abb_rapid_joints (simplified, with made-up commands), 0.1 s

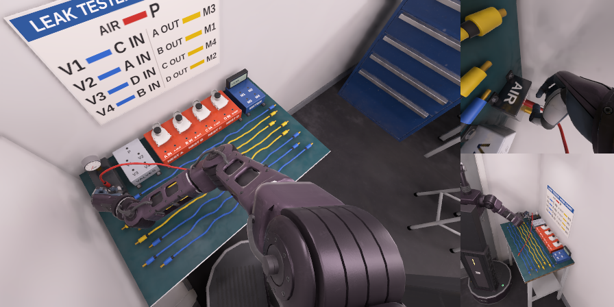R joints 12 43 -39 80 -37 -48 31, 507 -408 866, 29 -84 -46, 95 31 2, 6, tips 12 26 89, 15 52 91, 5 38 53, -8 34 48, -17 31 47. Torso joints 796. Base. Camera 168 -174 1525, -8 -44 -89, -99 10 4
MoveAbsJ [12.0,43.1,-39.5,79.7,-37.4,-48.3,31.2], v10, fine, tool0;
g_MoveTo 6.2;
Set_thumb [11.5,26.1,89.4];
Set_index [15.2,51.6,91.2];
Set_middle [5.5,38.0,52.8];
Set_ring [-8.0,34.4,47.7];
Set_little [-16.9,30.8,46.5];
Set_torso [796.5];
Set_base [0.0,0.0,0.0];

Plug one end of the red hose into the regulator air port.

MoveAbsJ [9.4,49.7,-41.1,96.2,-23.5,-56.5,22.1], v800, fine, tool0;
g_MoveTo 9.6;
Set_thumb [13.1,23.8,89.9];
Set_index [14.0,55.2,91.2];
Set_middle [5.5,35.9,59.0];
Set_ring [-8.0,33.9,50.7];
Set_little [-16.8,31.8,48.5];
